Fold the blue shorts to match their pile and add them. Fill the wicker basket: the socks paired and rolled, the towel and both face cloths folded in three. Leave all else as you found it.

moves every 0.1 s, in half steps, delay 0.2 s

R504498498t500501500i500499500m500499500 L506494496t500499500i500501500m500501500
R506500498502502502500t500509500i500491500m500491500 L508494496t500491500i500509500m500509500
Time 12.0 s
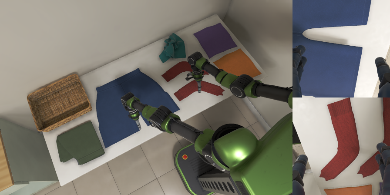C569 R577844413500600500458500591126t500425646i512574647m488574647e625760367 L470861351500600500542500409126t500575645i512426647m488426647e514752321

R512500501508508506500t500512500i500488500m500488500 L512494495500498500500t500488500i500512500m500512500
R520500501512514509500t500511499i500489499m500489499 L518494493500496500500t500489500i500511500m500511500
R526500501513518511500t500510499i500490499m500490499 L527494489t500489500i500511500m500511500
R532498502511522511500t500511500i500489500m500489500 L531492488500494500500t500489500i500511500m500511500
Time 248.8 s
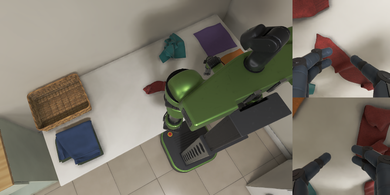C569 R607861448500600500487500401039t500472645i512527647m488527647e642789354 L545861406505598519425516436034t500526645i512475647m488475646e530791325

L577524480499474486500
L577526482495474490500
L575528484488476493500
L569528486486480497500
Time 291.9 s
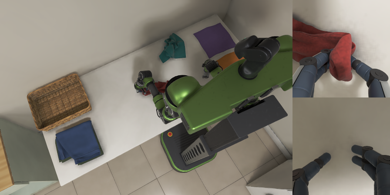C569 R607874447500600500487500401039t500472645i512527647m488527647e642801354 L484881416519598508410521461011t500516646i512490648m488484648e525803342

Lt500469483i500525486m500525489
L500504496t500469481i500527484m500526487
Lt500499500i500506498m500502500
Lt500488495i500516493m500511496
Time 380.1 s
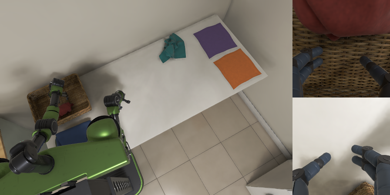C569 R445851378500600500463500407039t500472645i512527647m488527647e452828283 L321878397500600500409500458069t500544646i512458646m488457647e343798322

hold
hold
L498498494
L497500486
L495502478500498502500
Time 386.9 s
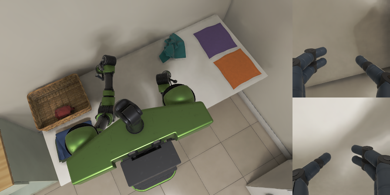C569 R528851415500600500464500407039t500472645i512527647m488527647e536828320 L417846429500600500400499493054t500536646i512465646m488465647e433809346

B501430501
B501429501
B501429501
B501429501
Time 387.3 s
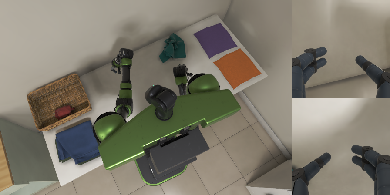C569 R555851428500600499464499407039t500472645i512527647m488527647e563828333 L444846442499600500400499493054t500536646i512465646m488465647e461809359

B501430500
B501431500
B501432501
B501433501
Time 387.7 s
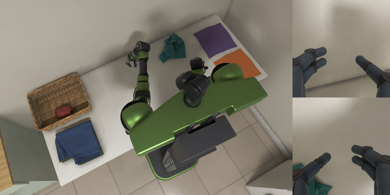C569 R583851441500600500464499407039t500472645i512527647m488527647e591828346 L472846454499600500400499492054t500536646i512465646m488465647e489809371

B500434501
B500436501
B501438501
B501441500
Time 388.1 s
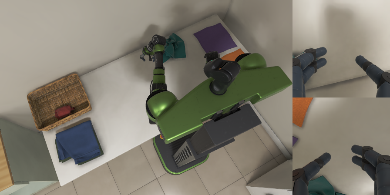C569 R609851453500600499465499407039t500472645i512527647m488527647e618828358 L498846466499600500400499492054t500536646i512465646m488465647e515809383

B501444500
B501446501
B501449501
B500452501
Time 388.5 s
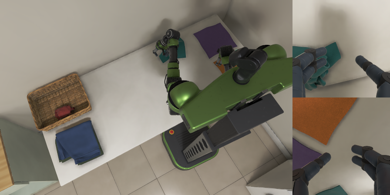C569 R633851464500600499465499406039t500472645i512527647m488527647e641828369 L522846477499600500400499492054t500536646i512465646m488465647e539809394

B500455500
B500458500
B501462500
B501466501
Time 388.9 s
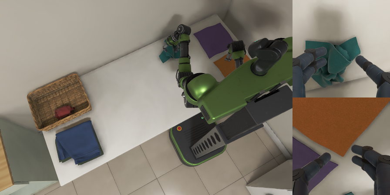C569 R652851473500600499465499406039t500472645i512527647m488527647e661828378 L541846486499600500400499492054t500536646i512465646m488465647e558809402

B500470501
B500474500
B500478500
B500482500
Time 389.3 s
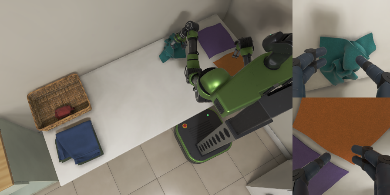C569 R665851479500600499465499406039t500472645i512527647m488527647e674828384 L554846492499600500400499492054t500536646i512465646m488465647e572809409

B500486500
B500491500
B500495500
hold
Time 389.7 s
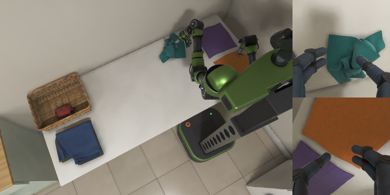C569 R673851482500600499465499406039t500472645i512527647m488527647e682828387 L562846495499600500400499492054t500536646i512465646m488465647e579809412

hold
hold
hold
hold
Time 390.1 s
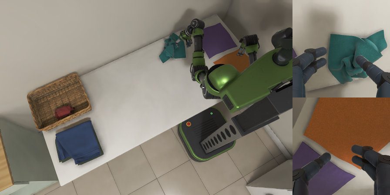C569 R674851483500600500465499406039t500472645i512527647m488527647e683828388 L563846496499600500400499492054t500536646i512465646m488465647e580809413

L504506500t500495500i500505500m500505500
L506514500
L510526503500502502500t500495500i500505500m500505500
L514534505t500495500i500505500m500505500
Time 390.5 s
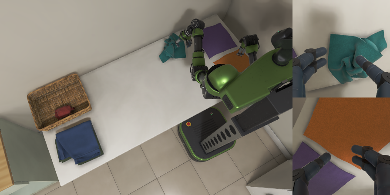C569 R674851483500600500465499406039t500472645i512527647m488527647e683828388 L563846496499600500400499492053t500535646i512465646m488465647e580809413

L516544507500504504500t500496499i500502499m500503499
L518548509t500488497i500509498m500509498
L516552507500504504500t500497500i500502500m500502500
L516552507t500492498i500507499m500507499
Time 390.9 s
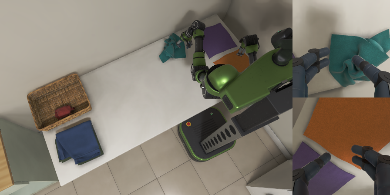C569 R674851483500600500465500406039t500472645i512527647m488527647e683828388 L565852497498600499400498493040t500529645i512471646m488471647e581809413

L512552505502504504500t500505501i500498501m500498501
L510552503t500505501
L508554500502502502500
L506554500500502502500
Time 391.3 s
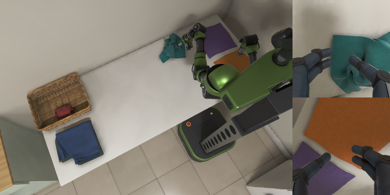C569 R674851483500600500465499406039t500472645i512527647m488527647e683828388 L568862499496600499400496495028t500522644i512477645m488477646e583808414

L504554500500502502500
L502554500500502502500
L502552498502502502500
L502546498
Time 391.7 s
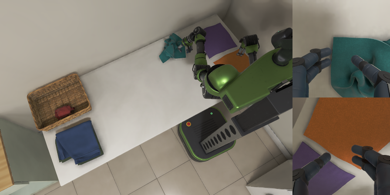C569 R674851483500600500465500406039t500472645i512527647m488527647e683828388 L569872499494600499400494496037t500528645i512474646m488474647e584807414

L502536498
L500526498
hold
L498504498500502500500
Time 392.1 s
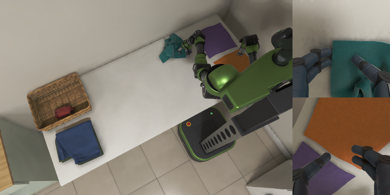C569 R674851483500600500465499406039t500472645i512527647m488527647e683828388 L569880499493600500400493497037t500528645i512474646m488474647e584806416

hold
Lm500499500
hold
Lt500496500i500503500m500503500
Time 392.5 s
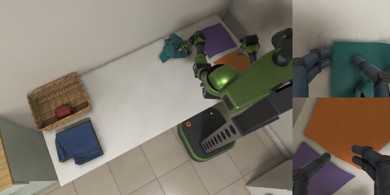C569 R674851483500600500465500406039t500472645i512527647m488527647e683828388 L569882499493600500400493498037t500528645i512474646m488474646e584806416

Li500504500
L496502496t500496500m500504500
L494502496t500496500i500504500m500504500
L492502496t500496500i500504500
L492502496t500496501i500504501m500504501
